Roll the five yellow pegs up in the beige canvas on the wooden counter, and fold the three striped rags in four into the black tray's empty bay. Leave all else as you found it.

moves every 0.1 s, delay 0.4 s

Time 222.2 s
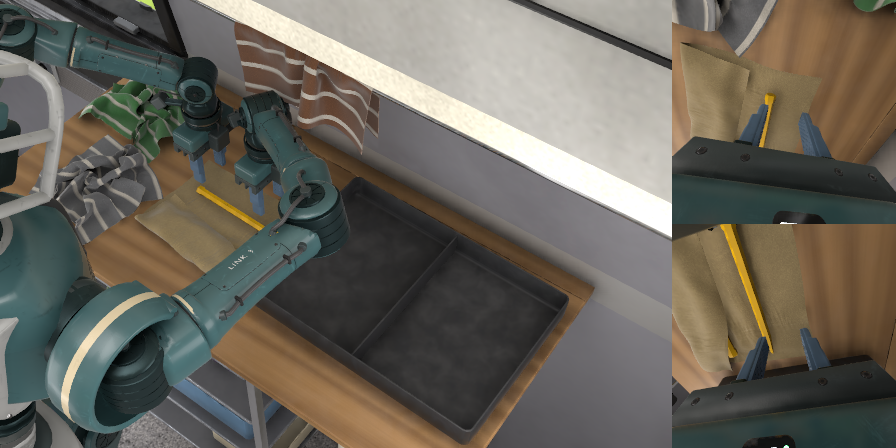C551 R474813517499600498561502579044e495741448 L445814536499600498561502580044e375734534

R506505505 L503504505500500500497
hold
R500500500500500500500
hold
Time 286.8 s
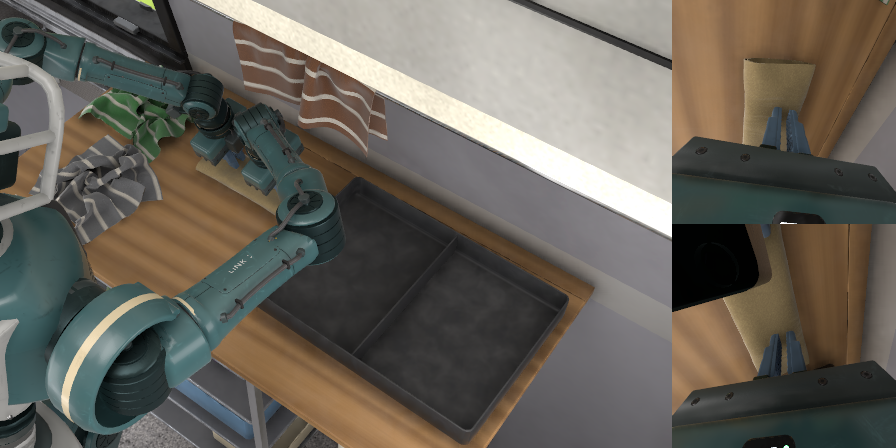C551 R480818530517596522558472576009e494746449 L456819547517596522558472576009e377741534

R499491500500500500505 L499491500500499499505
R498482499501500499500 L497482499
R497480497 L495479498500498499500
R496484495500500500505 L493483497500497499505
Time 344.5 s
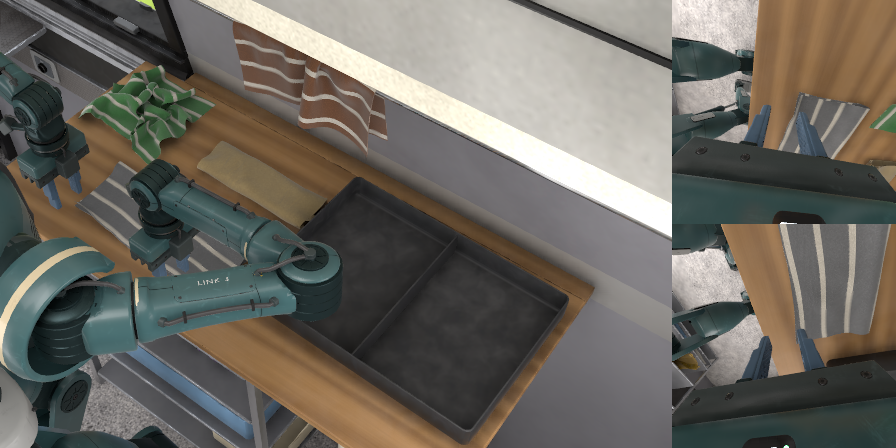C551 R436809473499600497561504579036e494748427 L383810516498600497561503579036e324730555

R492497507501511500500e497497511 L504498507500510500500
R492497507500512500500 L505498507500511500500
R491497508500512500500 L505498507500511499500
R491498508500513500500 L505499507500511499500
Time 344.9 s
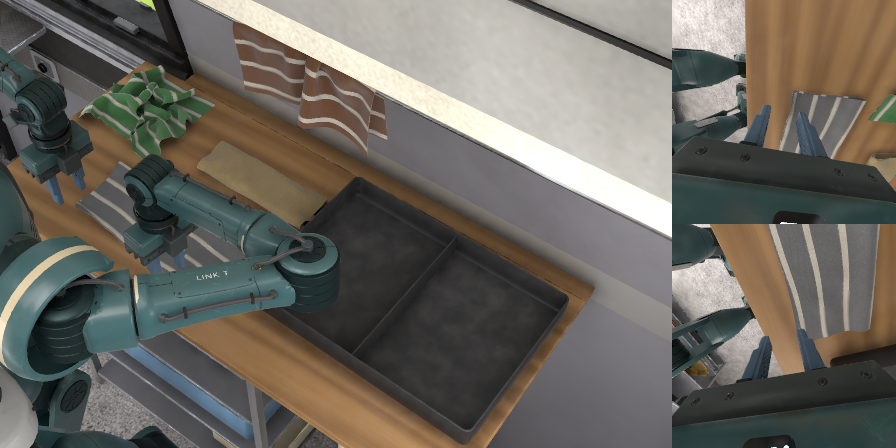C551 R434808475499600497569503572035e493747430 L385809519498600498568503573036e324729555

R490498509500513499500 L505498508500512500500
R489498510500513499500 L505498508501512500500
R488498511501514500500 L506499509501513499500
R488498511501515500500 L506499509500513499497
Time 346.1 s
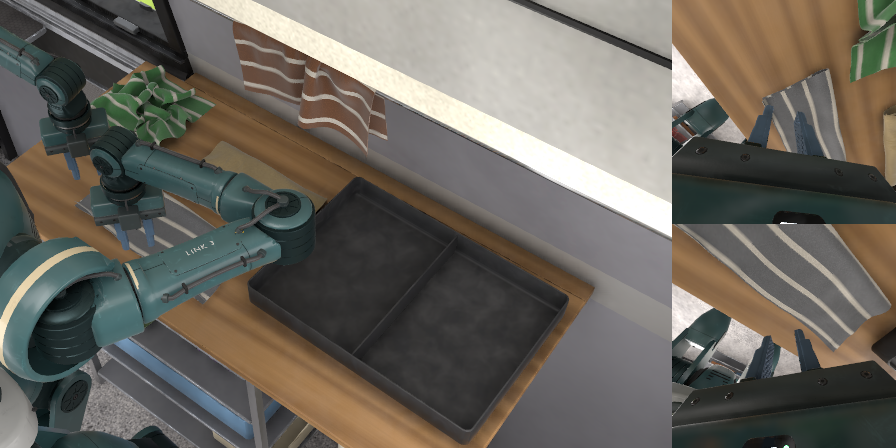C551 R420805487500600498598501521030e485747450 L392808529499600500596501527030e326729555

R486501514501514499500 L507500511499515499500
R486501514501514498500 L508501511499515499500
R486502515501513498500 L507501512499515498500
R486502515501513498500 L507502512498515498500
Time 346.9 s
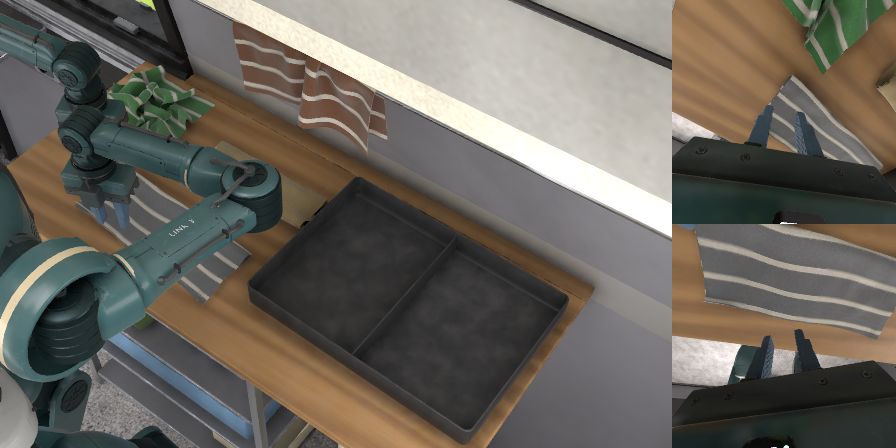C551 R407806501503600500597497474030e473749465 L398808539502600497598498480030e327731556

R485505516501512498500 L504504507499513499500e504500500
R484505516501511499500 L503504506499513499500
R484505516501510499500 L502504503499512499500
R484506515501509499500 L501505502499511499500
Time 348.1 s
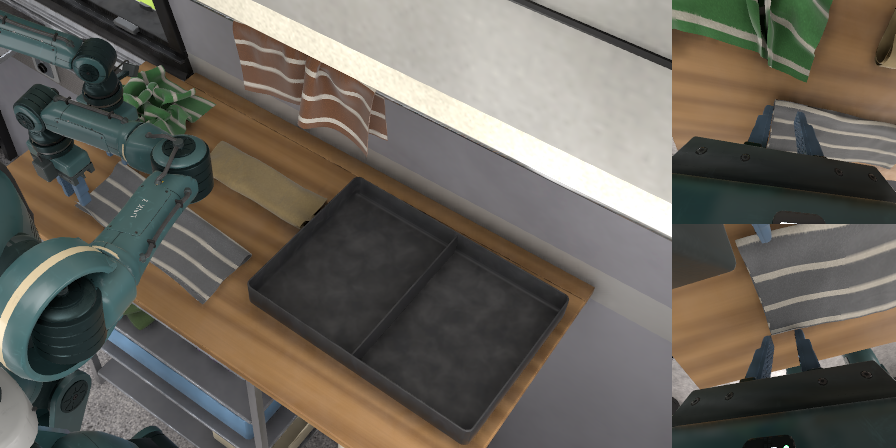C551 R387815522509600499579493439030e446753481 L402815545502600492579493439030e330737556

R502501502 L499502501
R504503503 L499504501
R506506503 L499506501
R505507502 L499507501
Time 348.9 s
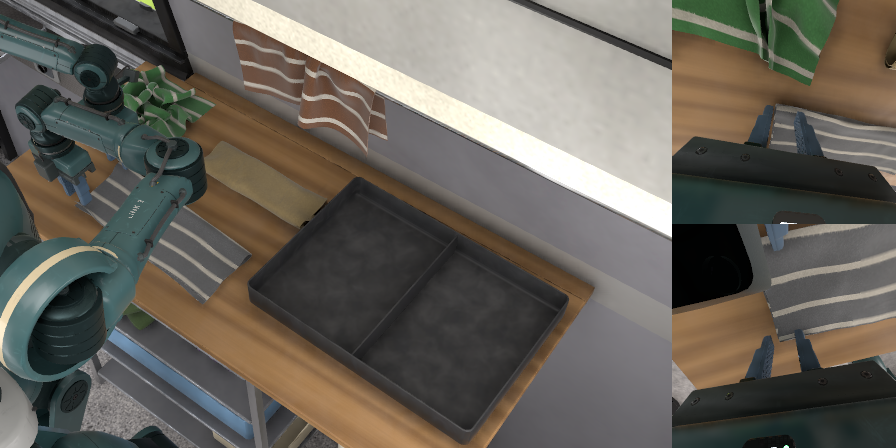C551 R387818524508600499579493439030e443754482 L401819546502600492579493440030e330738556

L500504500
hold
hold
R500501500
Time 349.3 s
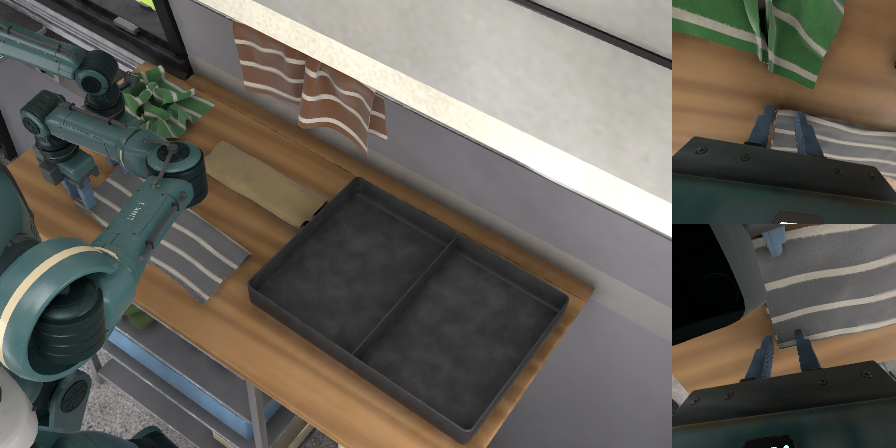C551 R388821525509600499579493439030e444756482 L401822546502600492579493440030e330740556

R500502500 L500501500
R500503500 L500502500
R500503500 L500503500
R500503500 L500503500
R500503500 L500504500
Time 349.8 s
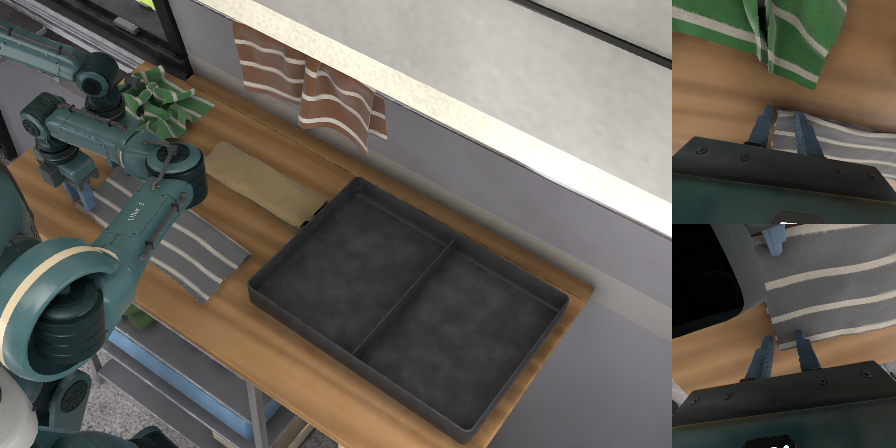C551 R388822525508600499579493439030e443757482 L401823546502600492579493440030e330741556

R500503500 L500504500
hold
hold
R501503500499500500500
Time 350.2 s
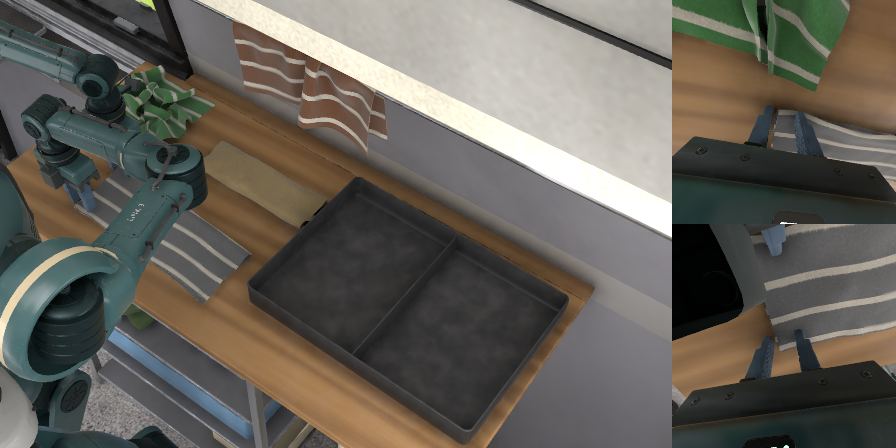C551 R388823525508600499579493439030e443757482 L401824546502600492579493440031e331741556

hold
hold
R501503500500500500492 L501504499499500500492
hold
R501503499499500499487 L502503498499500500489
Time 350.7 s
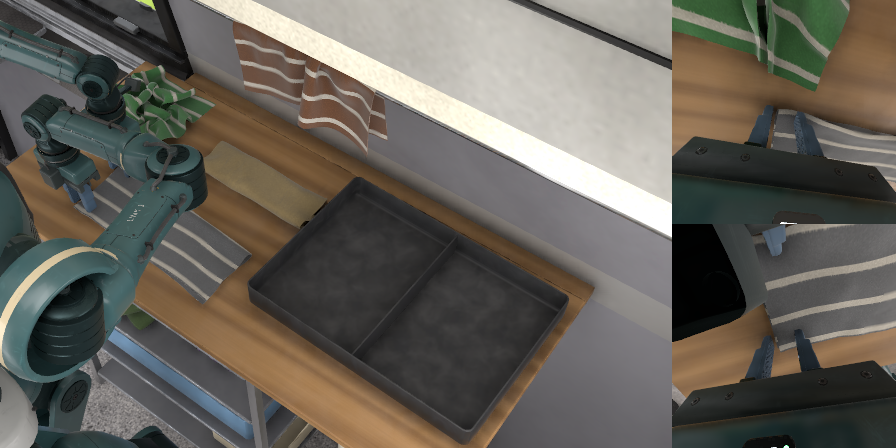C551 R388823525508600499579493439030e443758482 L401824546502600492579494440030e331741556

R502503499 L503503497
R501503499500500500500
hold
R501503500500500500492 L500503500499500500492
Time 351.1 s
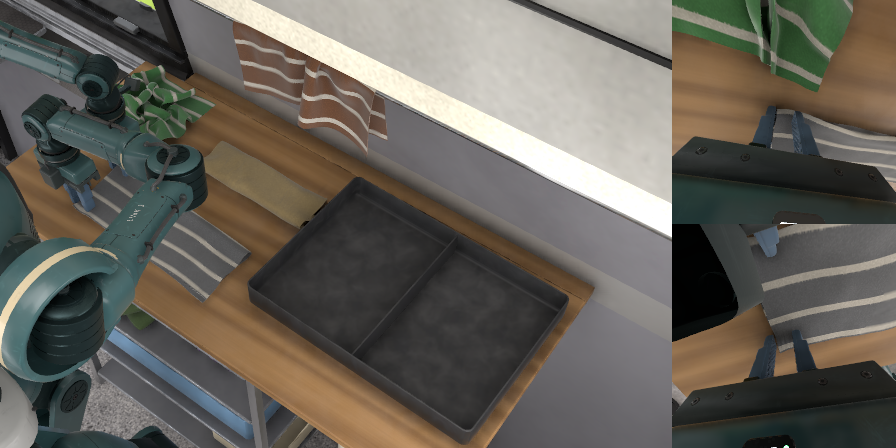C551 R387823525508600499579493439023e444758482 L401824546501600493580494440024e331741556

R501503499
L500503500500500500500
L500503500500500500503
R501503499500500500495 L500503500500500500495
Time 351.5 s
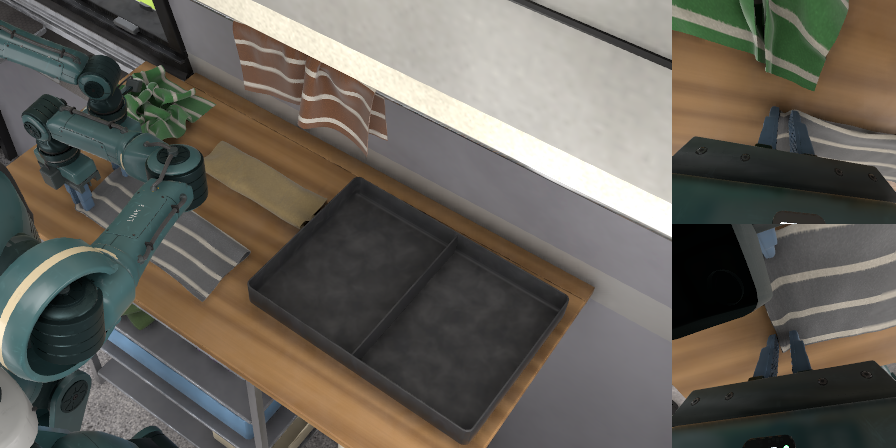C551 R388823524508600499579493439017e443758482 L402824545501600492580494440015e332741556

hold
hold
L500504501
hold
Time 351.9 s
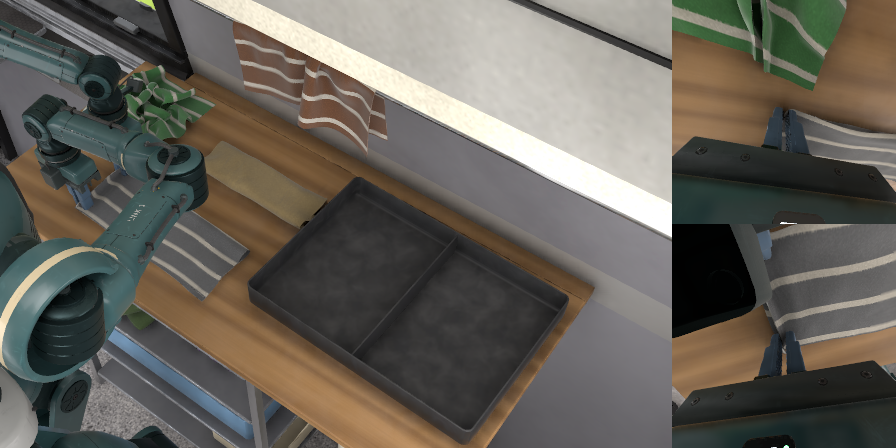C551 R388823524509600499579493439005e444757481 L402824545502600491580493440008e332742556

hold
R501499499500500501500 L500499500
R501494499 L500494500501500501500
R502489499500500501500 L501489500502500501500
R502486498501500501500 L502485498
R503486497501500501500 L503484498
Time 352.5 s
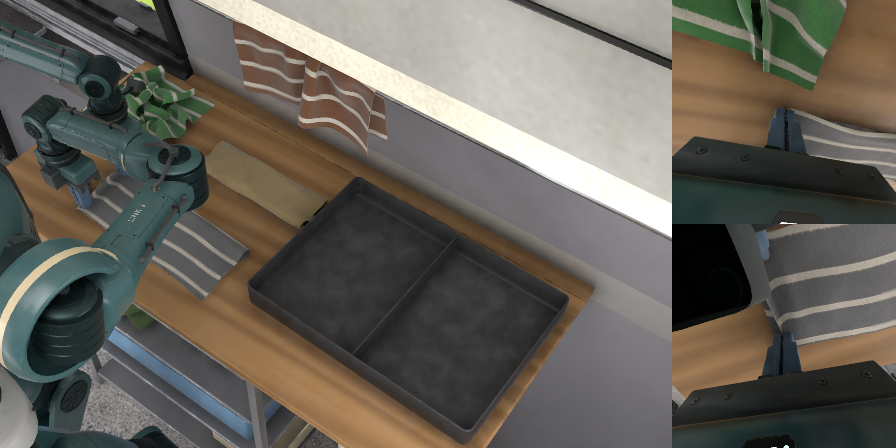C551 R388823524508600500579493439002e444757481 L402824545502600491580493440002e332742556

R504486497 L503486497500500501500
R504487497500500501500 L504487496501500501500
R503489497 L504490497
R503494499 L503495498
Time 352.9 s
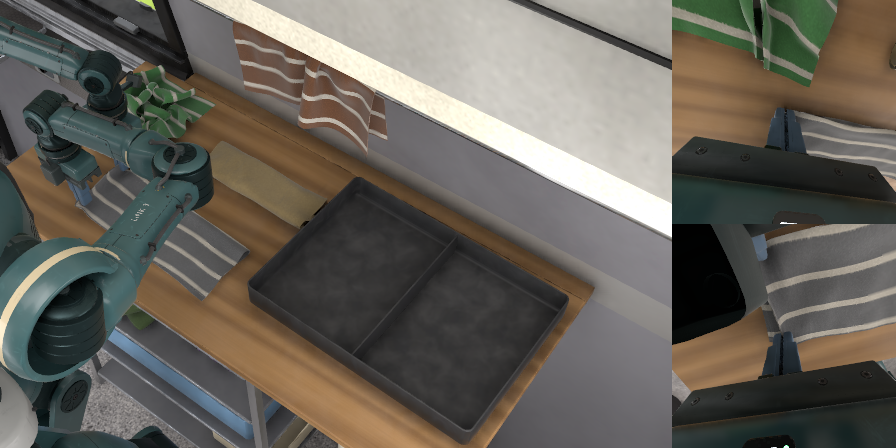C551 R389818524507600500579495439002e446756481 L403819545501600493580495440002e332739556

hold
R500500500 L500500500
hold
hold
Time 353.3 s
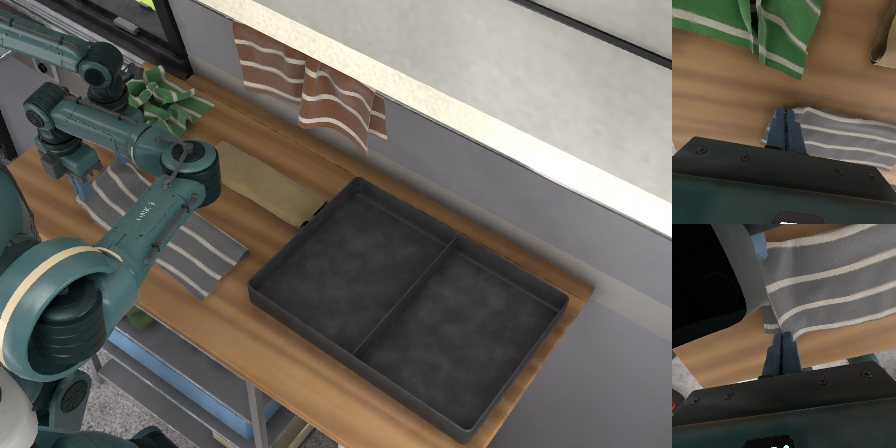C551 R390813522506600501579496439002e449753480 L404814543500600494580497440002e333737556

R499505501 L499504501
R497510502500500499500 L497508502
R496513503 L496512503499500500500
R496513503499500499500 L497513503499500499500
R497512503 L497514503
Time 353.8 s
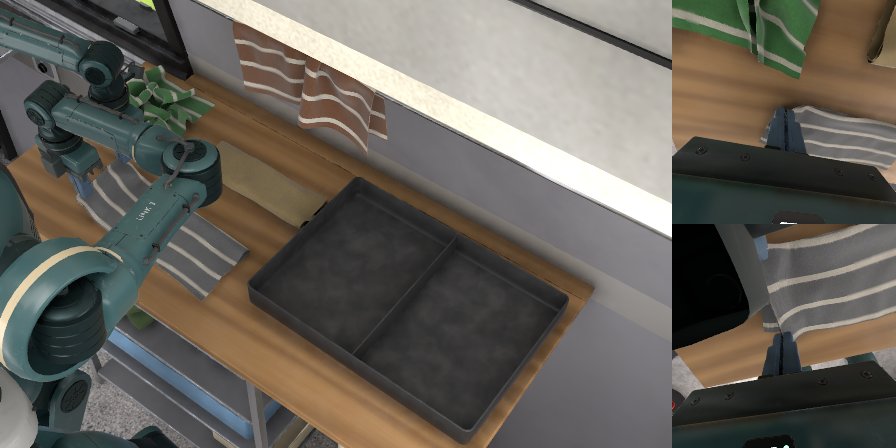C551 R391812522506600501579496439002e450753480 L404813543500600494580496440002e333737556

R498511503499500499500 L497513503500500499500e499502500
R498508502499500501500e496502501 L498511502e499502499
R499505501499500502500 L499508501
hold
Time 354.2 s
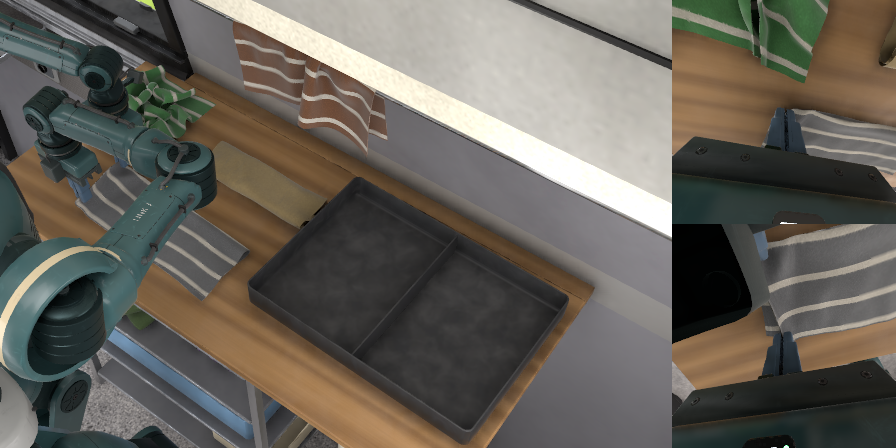C551 R389817523507600500579495439002e447756481 L403818544500600493580495440002e332739556

hold
hold
R500500500500500500520 L499500500
R500500499500500500540
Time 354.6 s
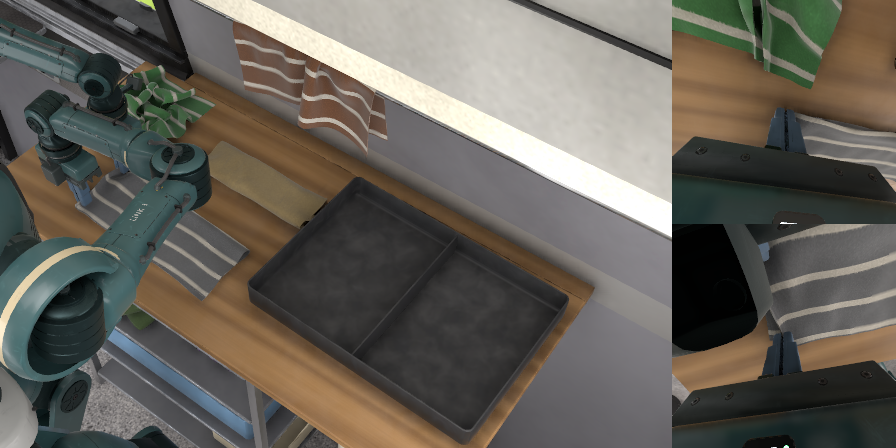C551 R388821524506600499579494439002e445757481 L402823545501600493580495440002e332741556

R501500499499500500539
hold
hold
hold
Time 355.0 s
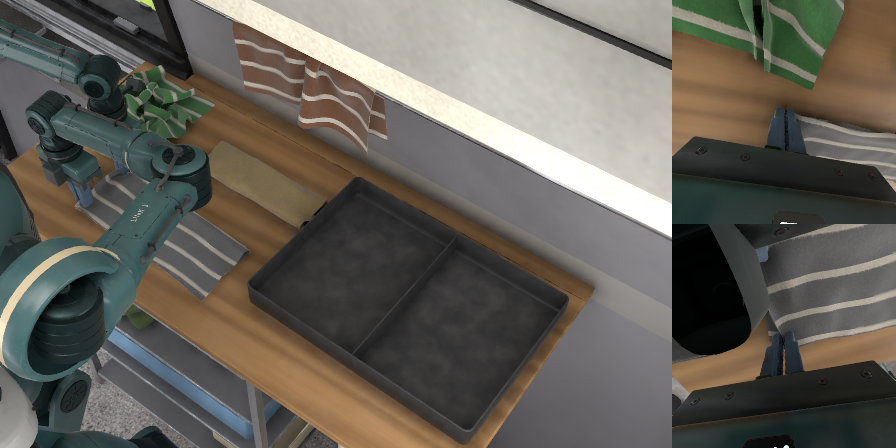C551 R388821524506600498579494439010e445757481 L402823545501600493580495440002e332741556

R500499500
hold
R500500500
hold
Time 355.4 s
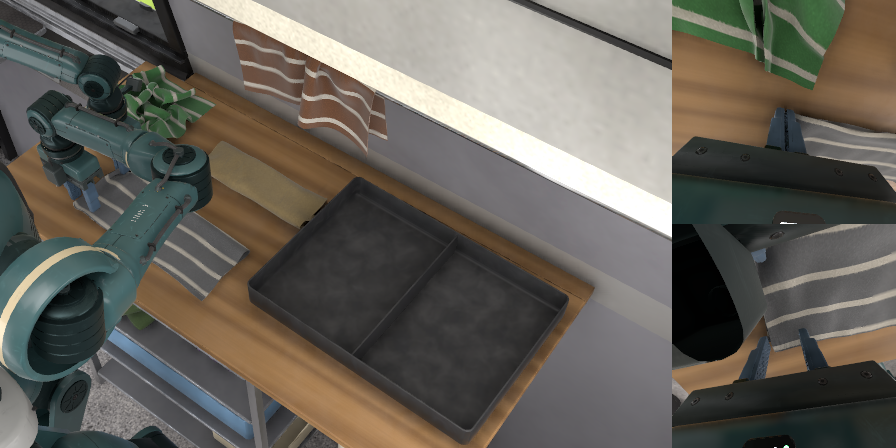C551 R389821524506600498579494439041e445757481 L402823545501600493580495440002e332741556

hold
R499500502
R499500504
R499500503
R499501502
R499503501
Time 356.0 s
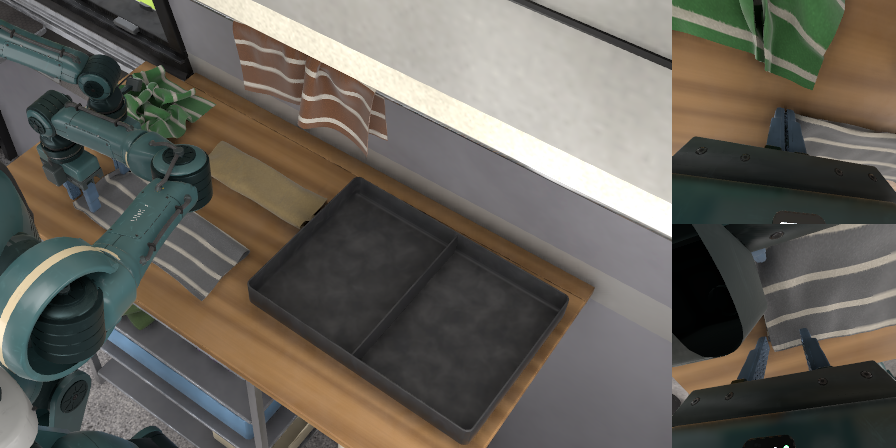C551 R389821524506600498579494439044e445757481 L402823545501600493580495440002e332741556

R500504500
hold
hold
hold
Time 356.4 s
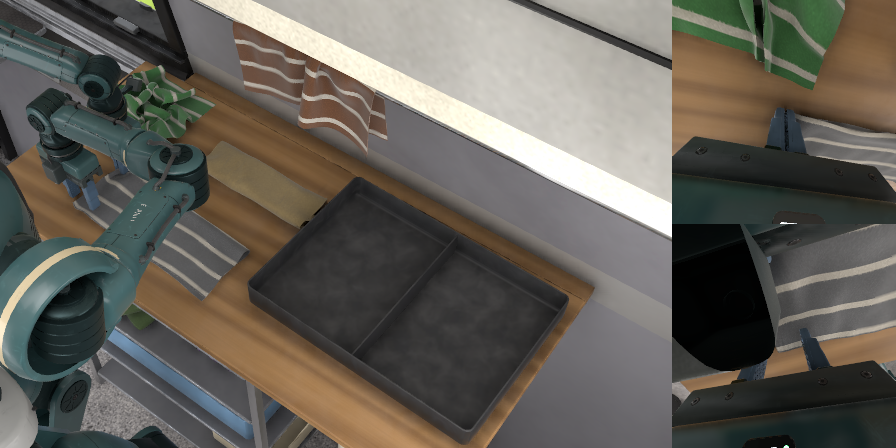C551 R388821525506600498579494439044e444757481 L402823545501600493580495440002e332741556

R500501500
R500502500
R500503500
R500503500
R500503500
R500504500
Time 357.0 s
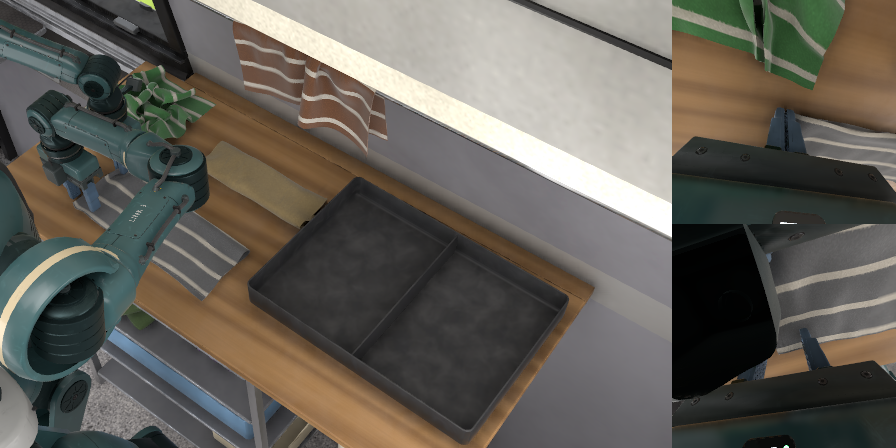C551 R388822525506600498579494439044e444758481 L402823545501600493580495440002e332741556

hold
R501503500500500500500
hold
hold
R500503500500500499494
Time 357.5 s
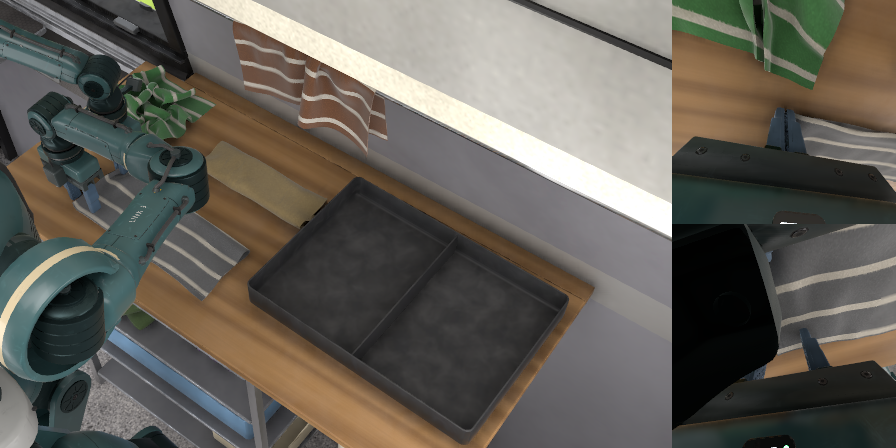C551 R388823525506600498579494439044e444758481 L402823545501600493580495440002e332741556

hold
R502503499499500498490
R502503499499500498490
R502503499499500498493
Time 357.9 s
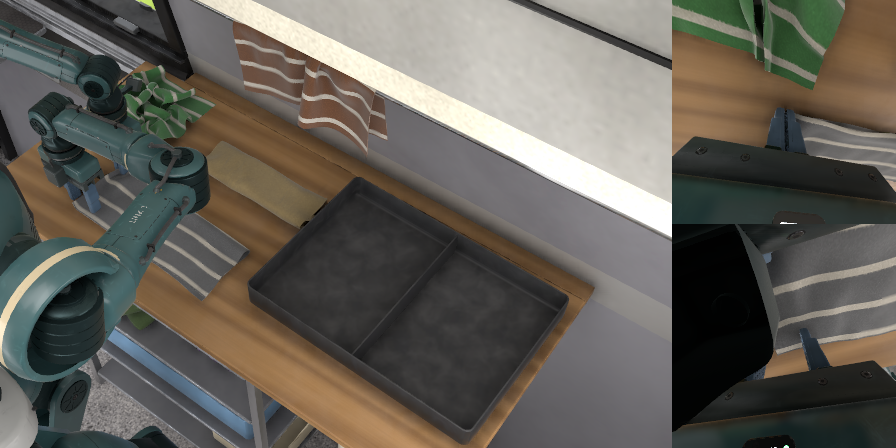C551 R388823525505600498579495439043e444758481 L402823545501600493580495440002e332741556

R502503499498500498500
R501503499498500498493
R502503499498500497500
R502503498497500497493
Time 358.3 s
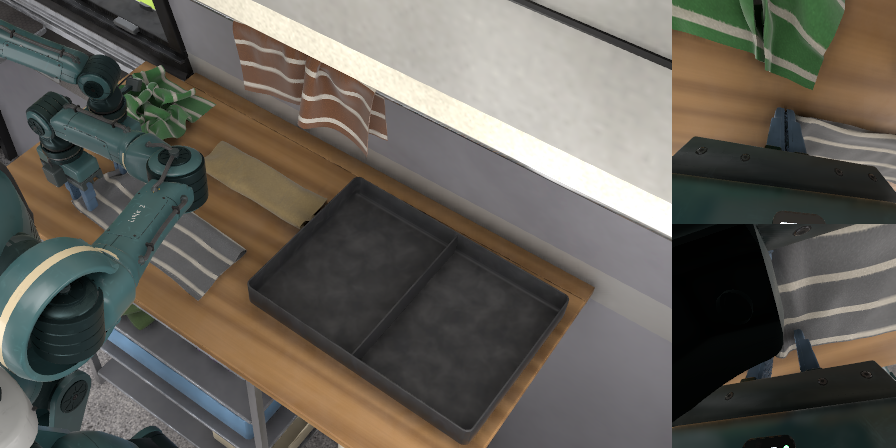C551 R388823525507600498579493439025e444758481 L402823545501600493580495440002e332741556

R502503498497500496500
R502503498497500496494
hold
hold
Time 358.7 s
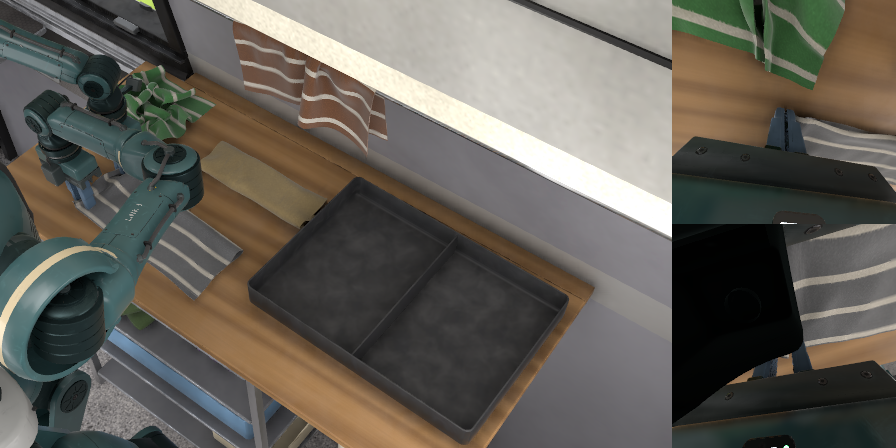C551 R388823525509600496579490439018e442758482 L402823545501600493580495440002e332741556

hold
hold
R502502499
hold
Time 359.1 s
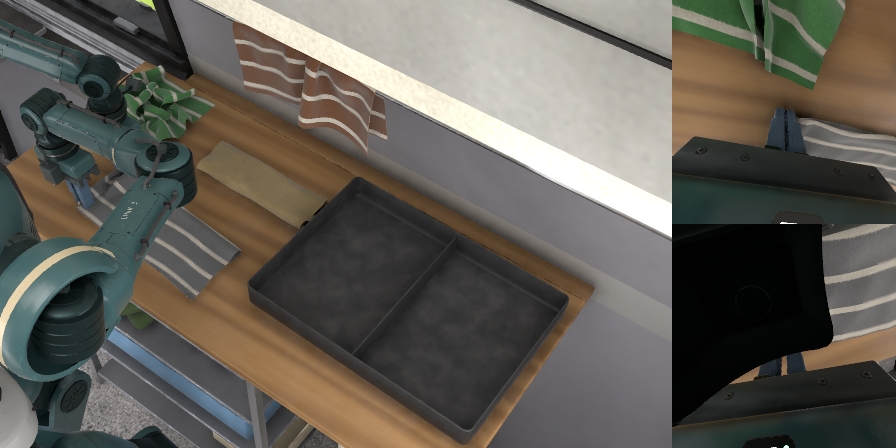C551 R388823525513599492578485440008e439757483 L402823545501600493580495440002e332741556

R502503499
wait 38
R502504499
R502503499
hold
R502503499499500499500
hold
hold
hold
hold
R502502499500500499497
R502501499
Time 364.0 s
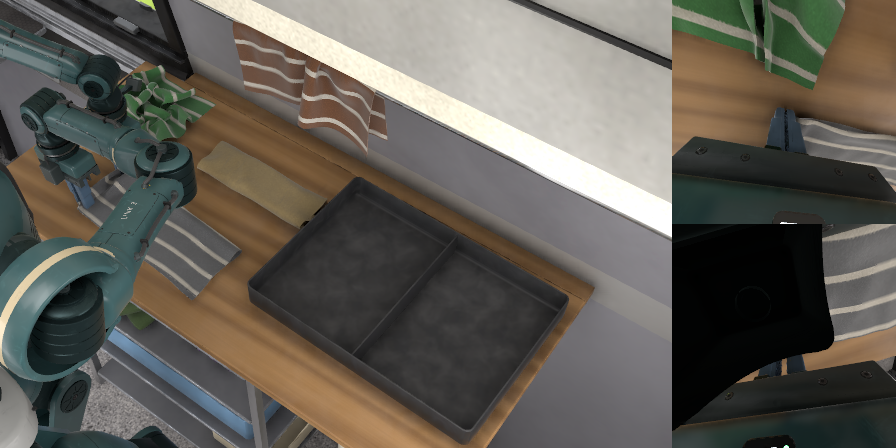C551 R388823525513599492578485440008e439757483 L402823545501600493580495440002e332741556

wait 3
R500500499502500501500
R500499499504500503500 L501498500
R500496499505500504500 L501496500
R501493498506500504500 L501493499
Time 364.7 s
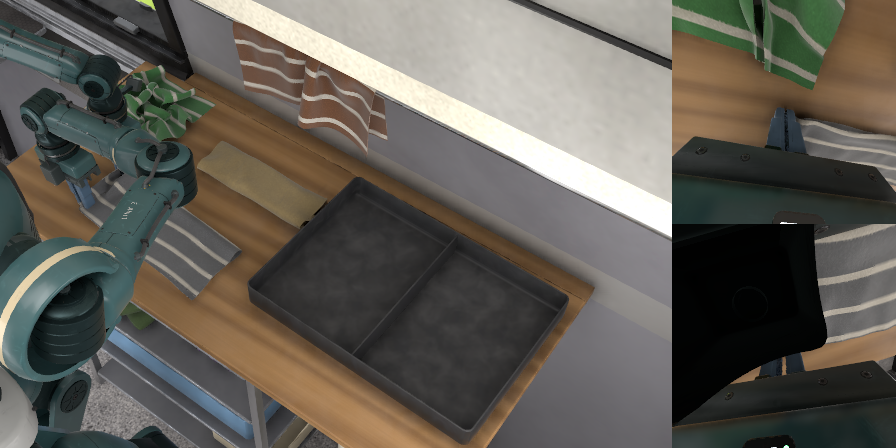C551 R389823525514599492578484440007e439757483 L402823545501600493580495440002e332741556

R502489497504500503500 L502489499500500501500
R504485497502500502500 L504485498501500501500
R505483496 L505483496
R505483496501500501490 L505483496501500501500
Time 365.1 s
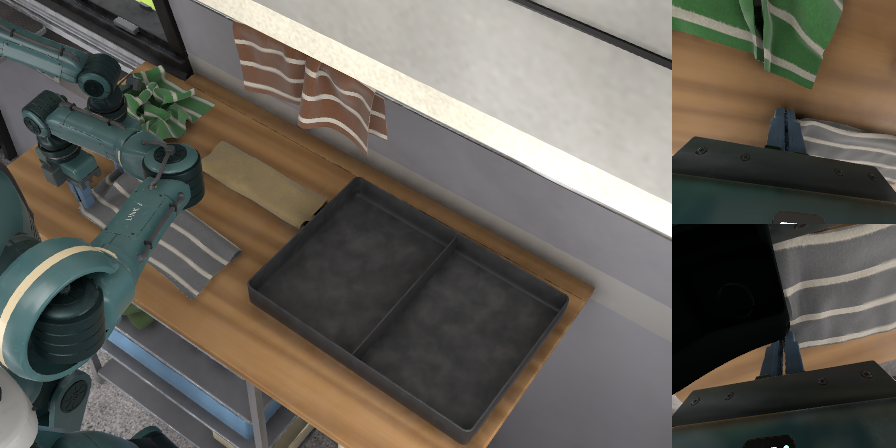C551 R389822525511599496579489439006e443757482 L402822545501600493580495440002e332741556

R502489497 L503489498
hold
R500500500
hold
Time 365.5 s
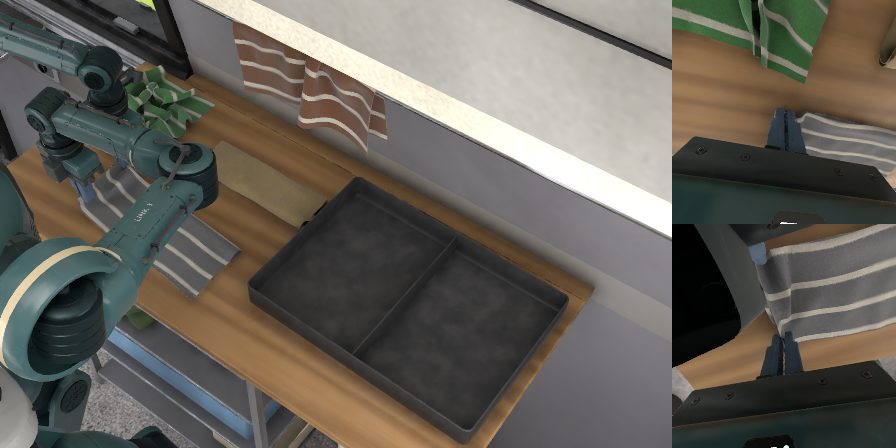C551 R391816523507600502579495439005e448755480 L403816544500600494580496440002e333738556

hold
hold
R504495496 L504493496
R509489492500500501500 L509485492
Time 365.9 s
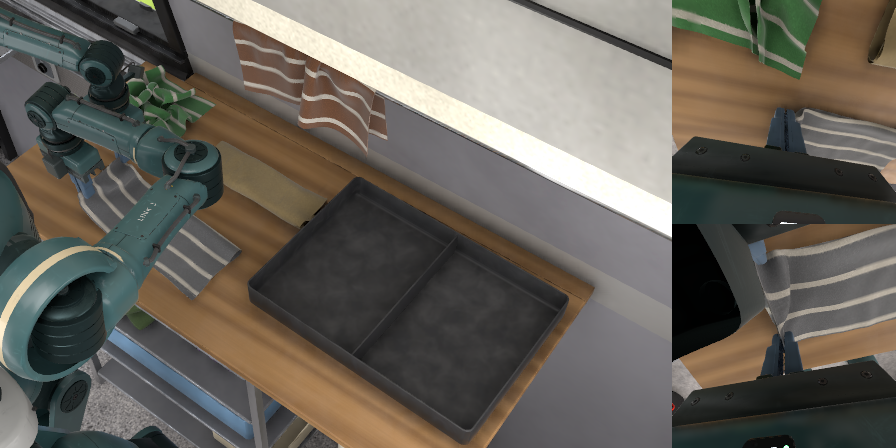C551 R391813523507600502579496439004e450754480 L404813543499600494580497440002e333737556

R513485489500500502500 L513480489501500501500e515487497
R515484488500500502500 L515479488501500502500
R518485486500500502500 L517481485501501502500
R520486484e524491486 L520483483501500501500
R522487482500500501500e525489484 L524484480
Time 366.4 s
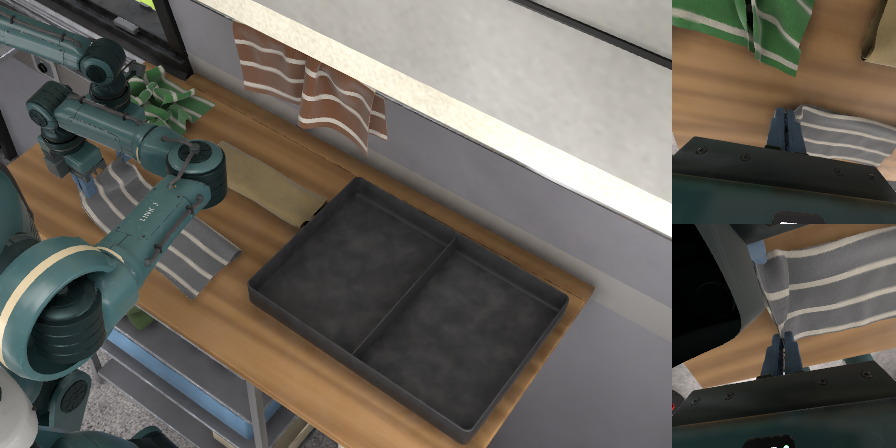C551 R392811522506600502579496439004e453753479 L405811542499600494580497440002e335735556

R523488480e526493481 L527485477
R525490478 L529488475
R527493477 L530491475
R527498477 L530498475e534498485
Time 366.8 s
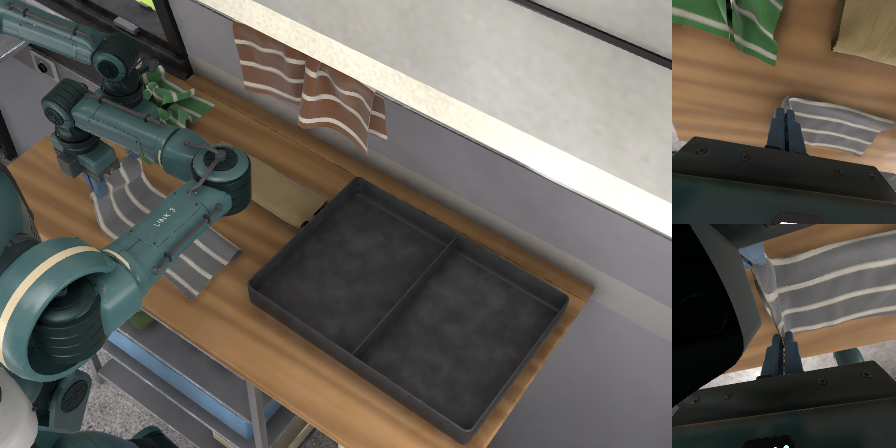C551 R401804515503600503579499439004e463750473 L413802535497600496580500439002e344730554

R527503477 L530504475e533501484
R527509478 L529510476e533506483
R526513479 L528514477
R523514481 L526517479
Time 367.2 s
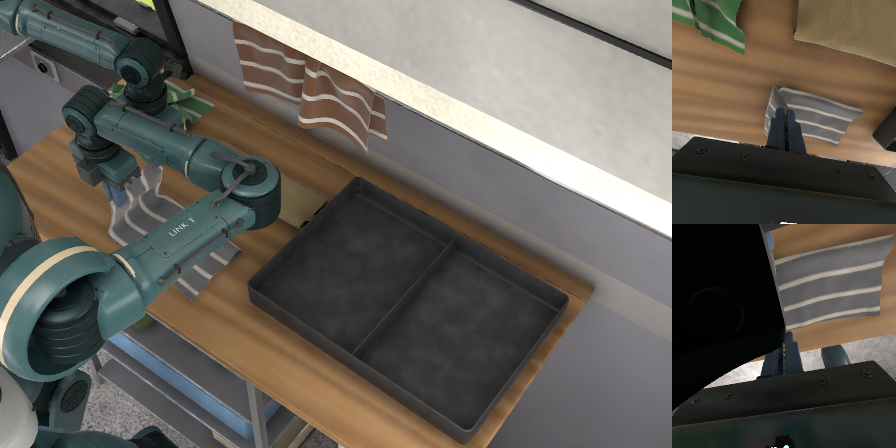C551 R412799505503600503579500439004e474747464 L426796525497600496580500440002e357728549

R520515483 L523517482
R517516485 L519518485
R514516487 L516519487
R511516490 L513519489
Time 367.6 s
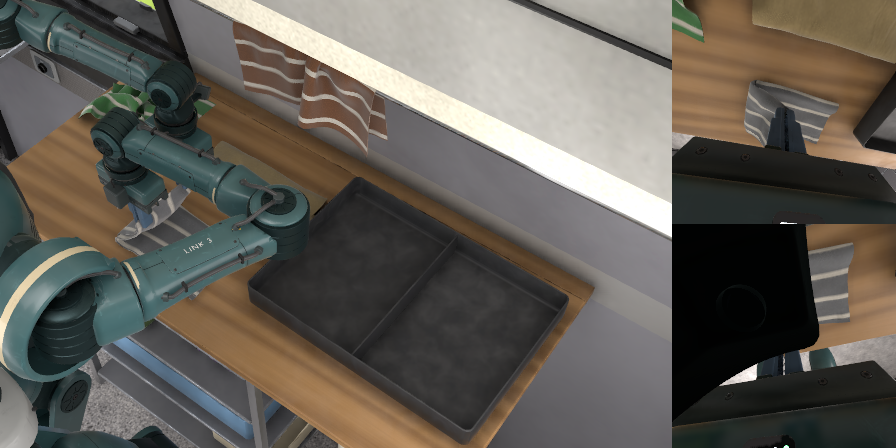C551 R423803496503600503579500439004e484749451 L439800514496600496580500440002e371730542

R509514493 L511517491e512509489
R505509496 L506510495e507502493
Le502499498
hold
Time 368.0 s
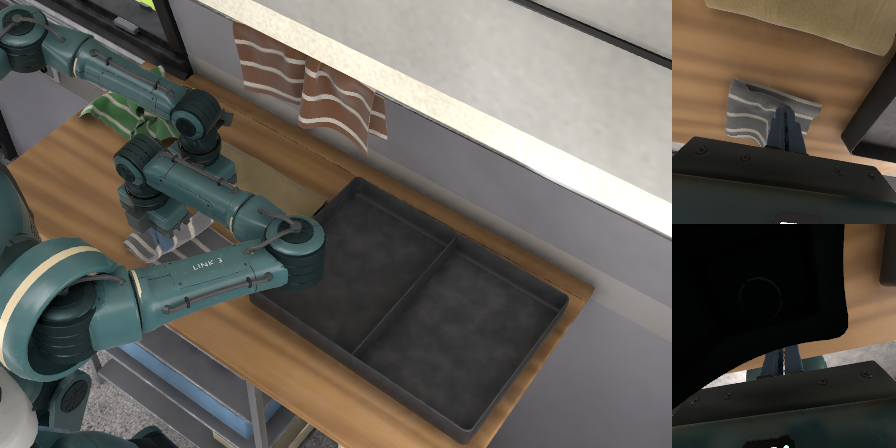C551 R430809489503600503579500439004e489752441 L446807507497600496580500440002e381737535

L500500501
L501501500
R502502498 L502503498
R503504496 L504506496
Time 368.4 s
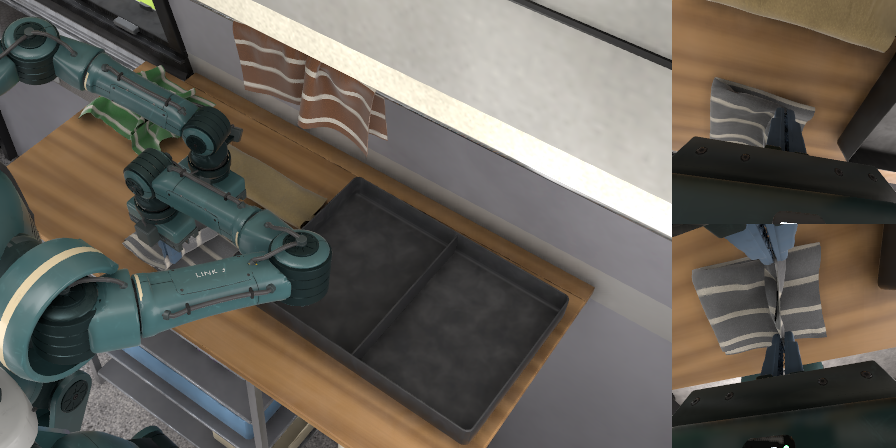C551 R434813487503600503579500439004e490754438 L450813504497600496580500440002e384739532

R505507494 L506508494
R506508493 L507510493
R505510493499500499500 L507511493
R505510494 L507512493499500499500
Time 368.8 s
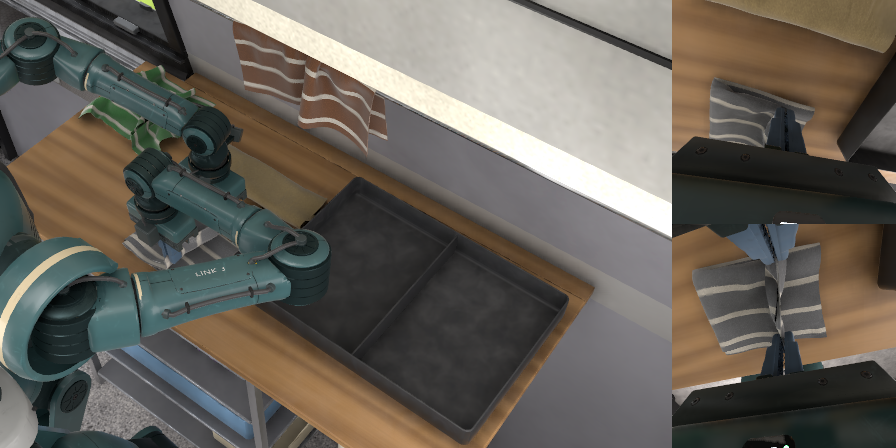C551 R434814487503600503579500439004e490754437 L450813504497600496580500440002e384739532

R505509496499500498500 L506510495499500498500
R504508496499500498500 L505508496499500497500
R501505498 L503504497
R500502499499500500500
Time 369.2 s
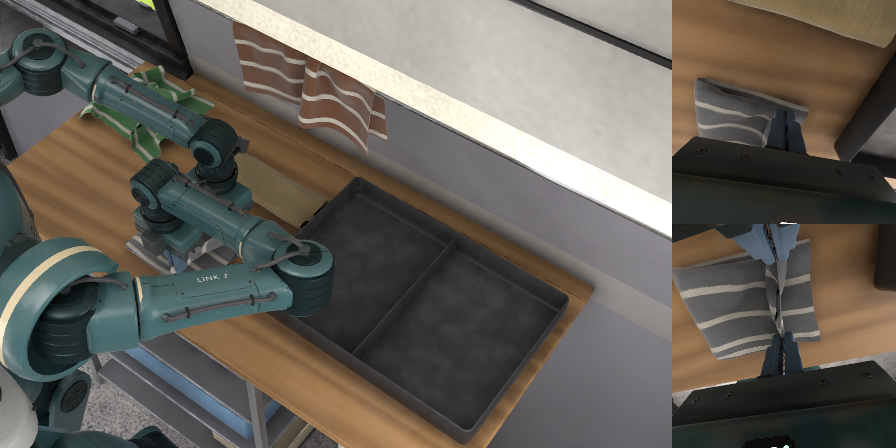C551 R436817484503600503579499439004e491756434 L453817501497600496580500440002e387742528

hold
hold
R499501499500500500514 L501500501499500500516
R500501499500500500516 L501499500499500500518
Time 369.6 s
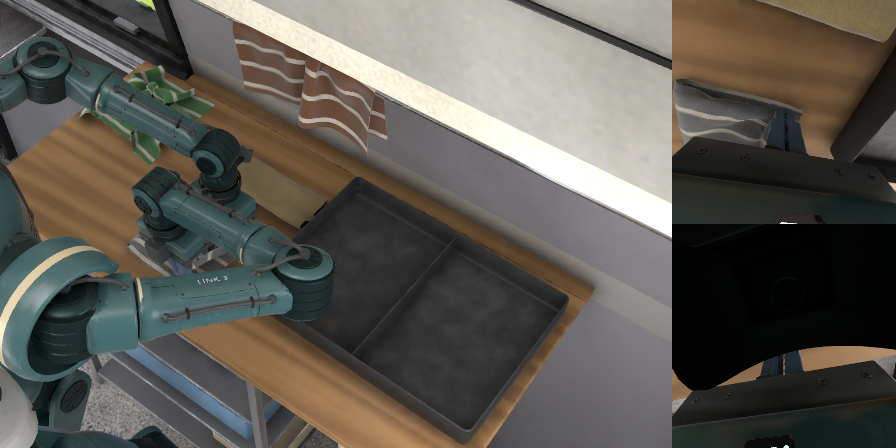C551 R438820483506600502579497439004e491757433 L455821499500600494580497440002e388745527

R504500497 L503499497
R508499494 L506500494500500500503
R511499492e505494487 L508501493
R512500492 L508500494
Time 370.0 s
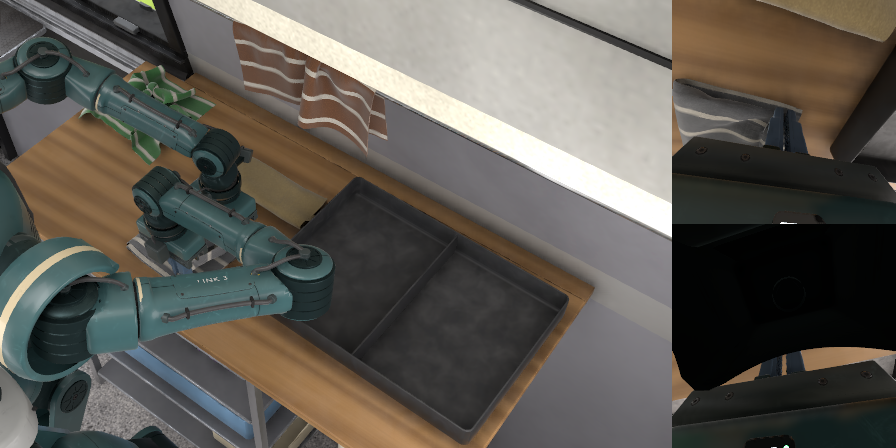C551 R438820482505600501579496439012e491757433 L455821499500600494580496440008e388745527

R512501491 L508500494
R512501490 L509501494
R513500489 L510500493
R514499489 L509498493
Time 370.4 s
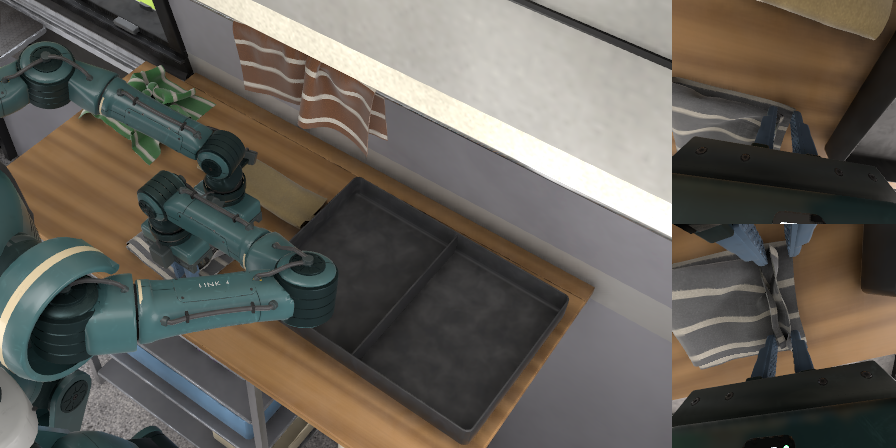C551 R441820480505600501579496439020e493756429 L458821497500600493580496440020e390746525

R511499491 L507497495
R507498493499500500503 L506496497501500500503
R504494496 L503494499
R501491499 L501490501500500500500
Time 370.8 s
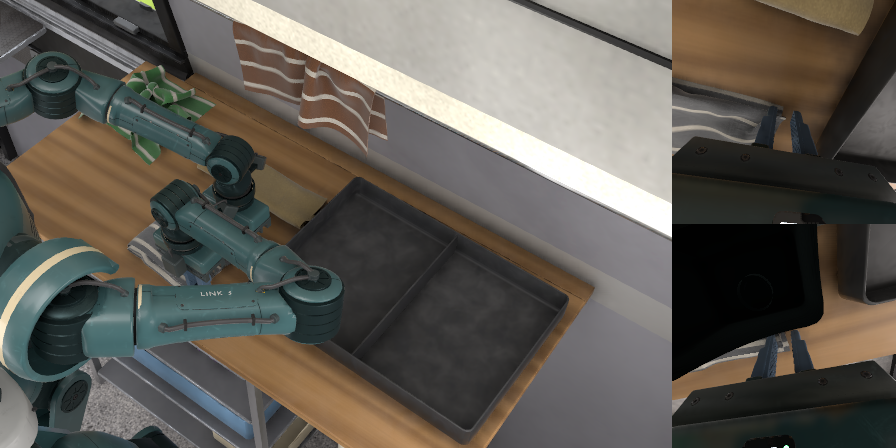C551 R446821476505600501579496439020e494755422 L462821495500600493580496440020e393747521

R499488500 L500487503e500490502
R498485500 L500485504
R498482500 L499484504
R499483500 L498485504
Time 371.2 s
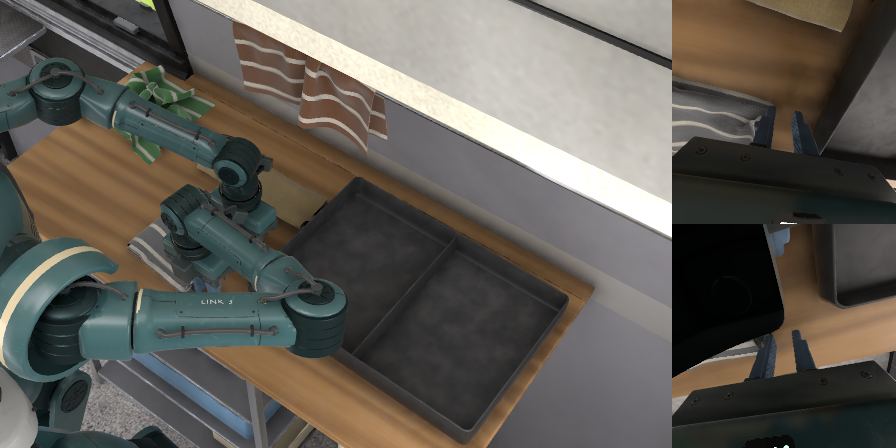C551 R449819473505600500579496439023e495753416 L464819493499600494580497440023e394747518

R499490500 L498491503
hold
hold
L500500500
